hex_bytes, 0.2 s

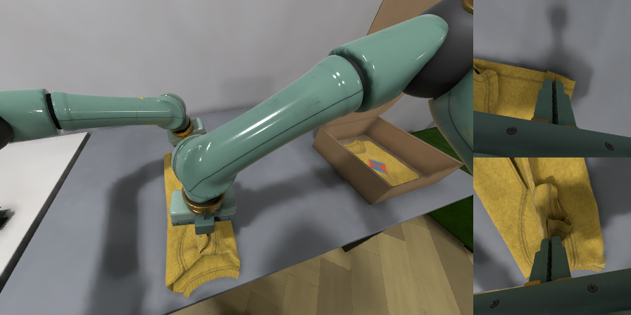R -74 366 141, -15 99 -3, 97 15 17, 2. L -145 389 449, 12 91 40, 92 -26 30, 3. Base. Head 0 45. Camera 424, 0 71 71, 100 0 0

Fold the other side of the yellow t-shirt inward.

7FD7DF86482B8087FBFFF7FB7E980D77F7F87CDF46800800800800800
